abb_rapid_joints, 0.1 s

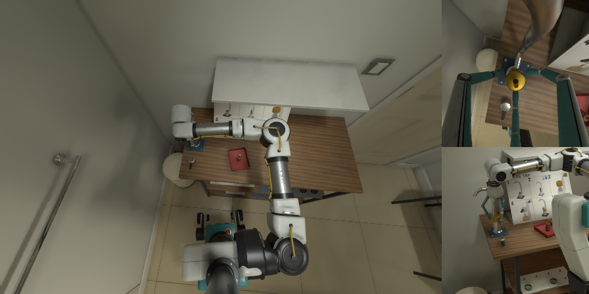R joints 107 8 -95 96 88 -86 -157, 612 120 93, 18 -2 -98, -42 -91 -5, 58, tips 0 -35 200, 31 17 200, -31 18 200. Torso joints 246. Camera 156 -7 946, 41 -3 -91, -7 -100 0
MoveAbsJ [107.0,7.8,-95.0,95.9,88.0,-86.4,-156.9], vmax, fine, tool0;
g_MoveTo 57.8;
Set_thumb [0.0,-35.1,199.5];
Set_index [30.9,17.1,200.0];
Set_middle [-30.5,18.1,199.5];
Set_torso [246.1];

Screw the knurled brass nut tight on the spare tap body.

MoveAbsJ [107.0,7.8,-95.0,95.7,88.2,-86.7,-155.2], vmax, fine, tool0;
g_MoveTo 40.9;
Set_thumb [0.0,-24.9,199.5];
Set_index [21.3,12.1,200.0];
Set_middle [-21.9,12.5,199.5];
